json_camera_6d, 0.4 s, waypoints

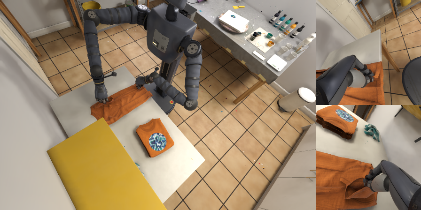R -365 -35 1013, -13 45 88, 23 88 -41, 0, tips 15 43 125, 22 48 125, 6 53 127, -13 47 122, -28 49 110. L -140 -165 1193, -13 44 89, 92 40 -6, 0, tips 15 -40 125, 22 -51 126, 6 -50 126, -13 -47 122, -28 -49 109. Base. Camera 1040, 13 -44 -89
{"right": {"position": [-0.365, -0.035, 1.013], "rotation": [0.964, -0.152, 0.220, 0.233, 0.880, -0.413], "gripper": 0.000, "thumb": [0.015, 0.043, 0.125], "index": [0.022, 0.048, 0.125], "middle": [0.006, 0.053, 0.127], "ring": [-0.013, 0.047, 0.122], "little": [-0.028, 0.049, 0.110]}, "left": {"position": [-0.140, -0.165, 1.193], "rotation": [0.380, -0.805, 0.457, 0.915, 0.399, -0.058], "gripper": 0.000, "thumb": [0.015, -0.040, 0.125], "index": [0.022, -0.051, 0.126], "middle": [0.006, -0.050, 0.126], "ring": [-0.013, -0.047, 0.122], "little": [-0.028, -0.049, 0.109]}, "base": [0.000, 0.000, 0.000]}

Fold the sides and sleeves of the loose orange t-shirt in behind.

{"right": {"position": [-0.362, -0.028, 1.018], "rotation": [0.962, -0.157, 0.225, 0.240, 0.880, -0.410], "gripper": 0.000, "thumb": [0.021, 0.082, 0.102], "index": [0.018, 0.027, 0.114], "middle": [0.005, 0.037, 0.118], "ring": [-0.013, 0.047, 0.122], "little": [-0.028, 0.049, 0.110]}, "left": {"position": [-0.140, -0.164, 1.194], "rotation": [0.371, -0.807, 0.460, 0.920, 0.388, -0.061], "gripper": 0.000, "thumb": [0.021, -0.082, 0.102], "index": [0.018, -0.027, 0.114], "middle": [0.006, -0.037, 0.119], "ring": [-0.013, -0.047, 0.122], "little": [-0.028, -0.049, 0.109]}, "base": [0.000, 0.000, 0.000]}
